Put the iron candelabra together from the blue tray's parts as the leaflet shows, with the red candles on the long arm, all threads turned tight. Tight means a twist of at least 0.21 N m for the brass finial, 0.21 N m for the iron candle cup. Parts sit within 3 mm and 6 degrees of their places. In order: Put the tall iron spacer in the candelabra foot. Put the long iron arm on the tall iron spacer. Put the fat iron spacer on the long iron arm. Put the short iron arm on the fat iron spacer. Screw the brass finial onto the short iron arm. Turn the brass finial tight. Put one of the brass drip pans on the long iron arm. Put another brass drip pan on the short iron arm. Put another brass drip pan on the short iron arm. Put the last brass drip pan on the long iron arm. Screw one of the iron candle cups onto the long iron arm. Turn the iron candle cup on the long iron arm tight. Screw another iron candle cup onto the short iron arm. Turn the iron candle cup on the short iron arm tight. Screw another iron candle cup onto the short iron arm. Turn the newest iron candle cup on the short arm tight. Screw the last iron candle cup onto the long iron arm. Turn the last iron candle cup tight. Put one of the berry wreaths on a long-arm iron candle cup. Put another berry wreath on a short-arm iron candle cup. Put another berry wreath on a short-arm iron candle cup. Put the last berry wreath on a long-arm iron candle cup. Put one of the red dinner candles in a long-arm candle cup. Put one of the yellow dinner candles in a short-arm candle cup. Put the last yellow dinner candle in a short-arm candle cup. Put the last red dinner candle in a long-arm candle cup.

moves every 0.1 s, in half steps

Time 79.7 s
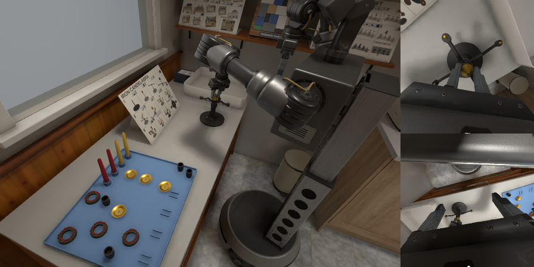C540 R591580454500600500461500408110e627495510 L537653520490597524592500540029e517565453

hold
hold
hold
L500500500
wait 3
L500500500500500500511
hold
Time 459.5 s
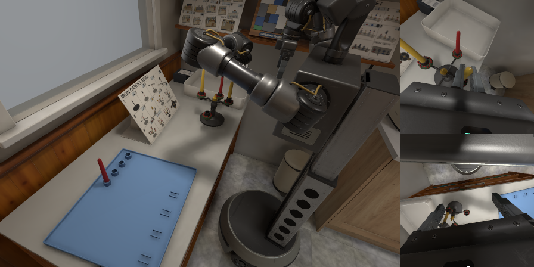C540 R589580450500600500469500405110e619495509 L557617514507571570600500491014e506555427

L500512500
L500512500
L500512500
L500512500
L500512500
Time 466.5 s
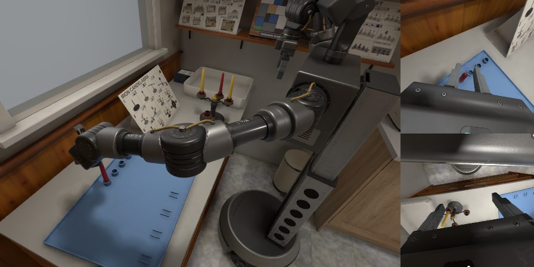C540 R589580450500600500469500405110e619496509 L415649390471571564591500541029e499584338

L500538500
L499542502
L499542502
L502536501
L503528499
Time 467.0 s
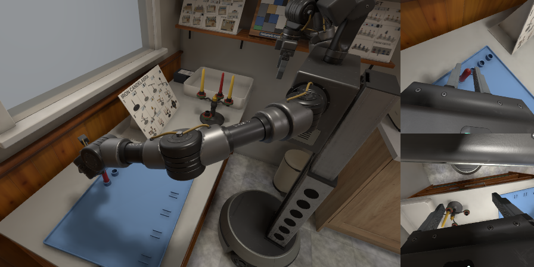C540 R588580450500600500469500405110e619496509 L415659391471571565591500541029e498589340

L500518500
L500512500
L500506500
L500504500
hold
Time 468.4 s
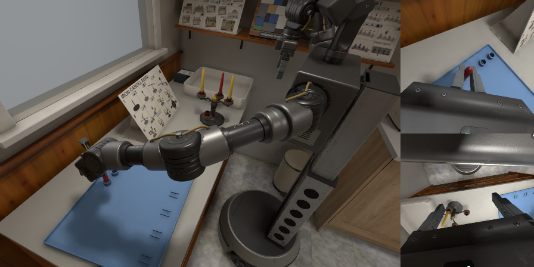C540 R589580450500600500469500405110e619496509 L415662391471571564591500541014e498591340

L502484501
L502466501
L505448504
L511438514500502500500
L528436535500504500500
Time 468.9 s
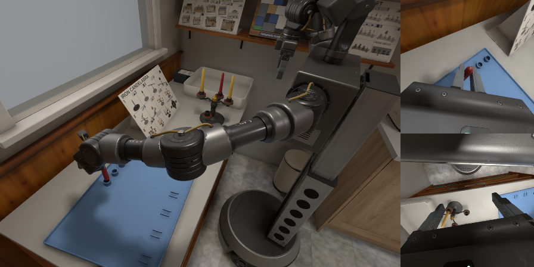C540 R589580450500600500469500405110e619496509 L416652392471571565591500541014e499586337

L545444555500504500500e512468468
L560454575500506500500e515476472
L567464585500506500500e509482480
L572474589500506500500
L570478589501506498500
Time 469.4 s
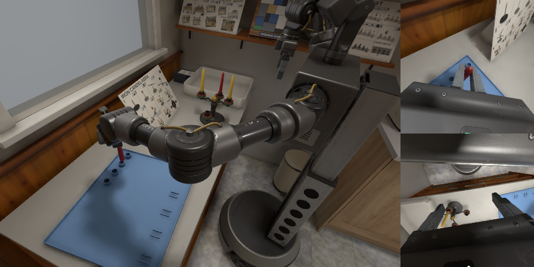C540 R589580450500600500469500405110e620496509 L431641411473571565593501537014e502580331

L573480590501506498500
L576480589500506500500
L578482586500506500500
L577482583500506500500
L579482582501506498500
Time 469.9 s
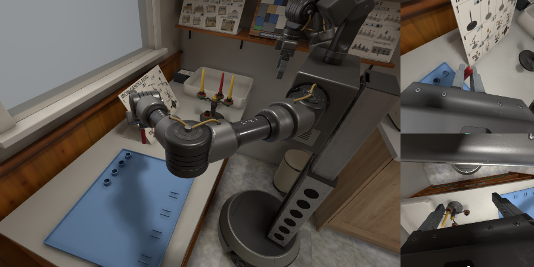C540 R589580450500600500469500405110e620496509 L451637433477571566595500533014e500580335

L579482582501506498500
L583482579500508500500e481488542
L584482577500508500500e480486544
L586482576502506501500e480486548
L589484575500506500500e479488556
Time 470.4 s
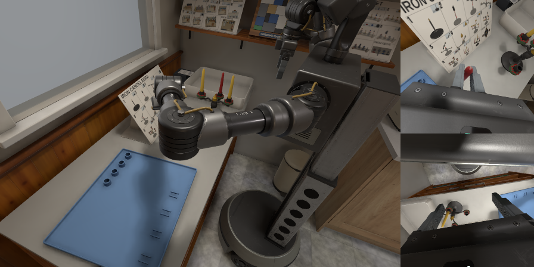C540 R589580450500600500469500405110e619495509 L473632454481571568596500527014e495577346

L589482575500506500500e479480565
L590482573501506498500e481480572
L589482571500506500500
L591480570500506500500
L592480568500506500500
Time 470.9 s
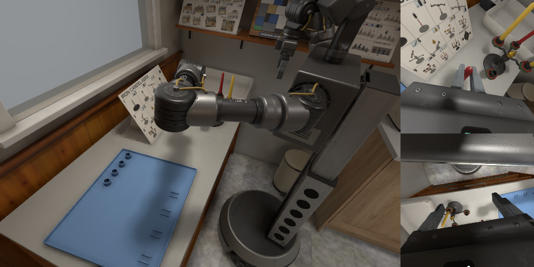C540 R589580450500600500468500405110e619495509 L497627473484571569598500522014e490572366

L593482566500506500500
L592486563500506500500
L590488563e509464607
L577496552500504500500
L563504541498504499500
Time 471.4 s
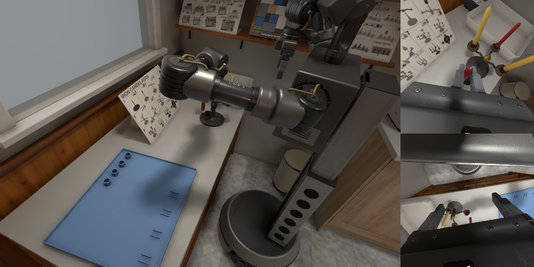C540 R589580450500600500469500405110e619495509 L520624489487571570598500518014e491565392

L539514524
L517520512500502500500
L505520502
L500512500
hold
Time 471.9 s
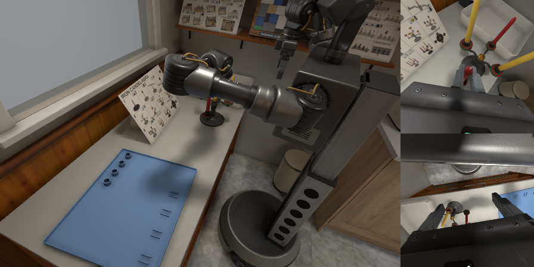C540 R588580450500600500469500405110e619495509 L525628493489571570599500516014e492567399

hold
hold
hold
hold
hold
hold
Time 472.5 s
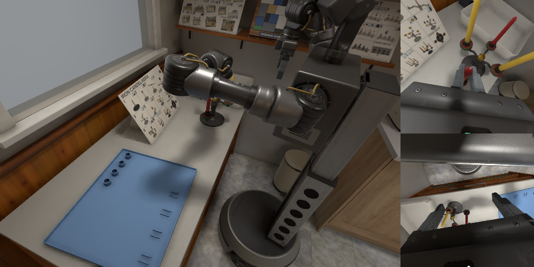C540 R589580450500600500469500405110e619495509 L525628493489571570599500516014e492567399

L500502500
L500504500
L500506500
L500508500
L500510500
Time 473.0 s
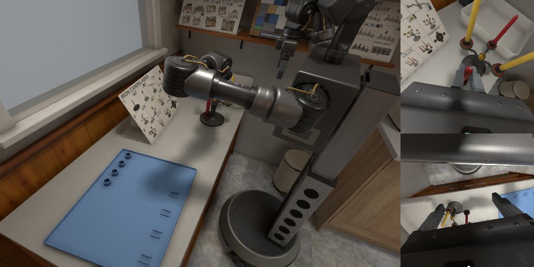C540 R589580450500600500469500405110e619495509 L525630493489571570599500516014e492568399

L500510500
L500512500
L500512500
L500512500
L498510499
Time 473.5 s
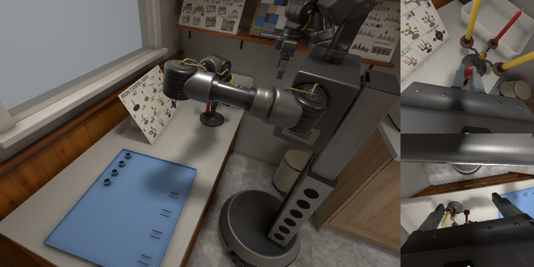C540 R589580450500600500469500405110e619495509 L525633493489571569599500516014e492571399

L498510499
L500510500
L500512500
L500512500
L500508500
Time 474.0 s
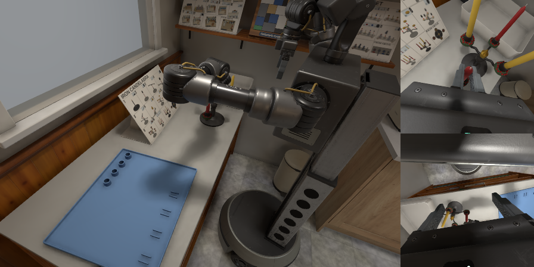C540 R589580450500600500469500405110e619495509 L525636493489571570599500516014e491574399

hold
hold
L500500500
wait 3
L500500500500500500515
hold
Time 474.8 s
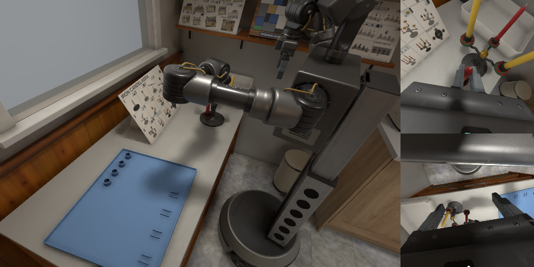C540 R589580450500600500469500405110e619495509 L525636493489571570599500516014e491574399

hold
hold
hold
hold
L500494500
L500484500
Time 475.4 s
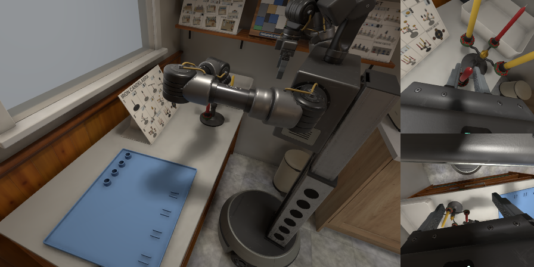C540 R589580450500600500469500405110e619495509 L525635493489571570599500516029e491574399

L500468500
L500452500
L501440498500500500540
L500436491500500500540
L499444482500500500540
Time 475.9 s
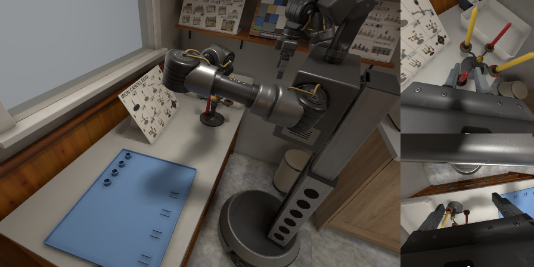C540 R589580450500600500469500405110e619495509 L525621492489571570599500516040e492563398

L498464471500500500540
L496484461500500500540
L493498453500500500540
L495502454500500500534
L496504461e498496462
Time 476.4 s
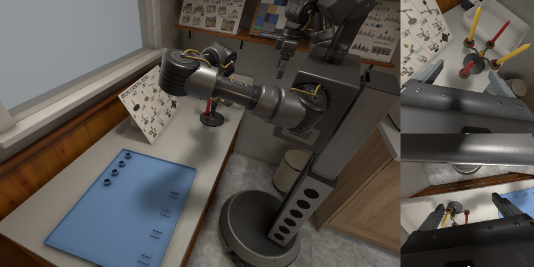C540 R588580450500600500469500405110e619495509 L523618481488570570599500516110e492560388

L498502475
L499502487
L501502494
hold
hold
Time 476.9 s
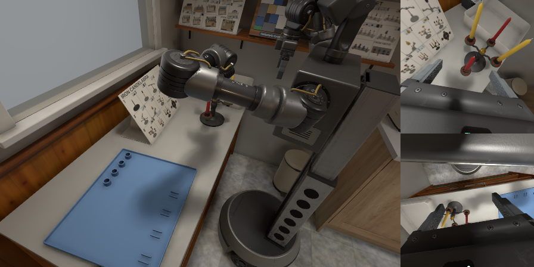C540 R589580450500600500469500405110e619495509 L523619478488571570599500516110e491560383

hold
hold
hold
hold
hold
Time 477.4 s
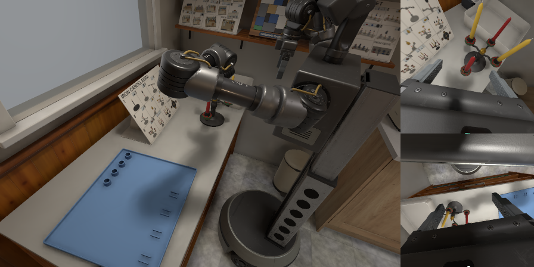C540 R589580450500600500469500405110e619495509 L523619478488571570599500516110e491560384

done
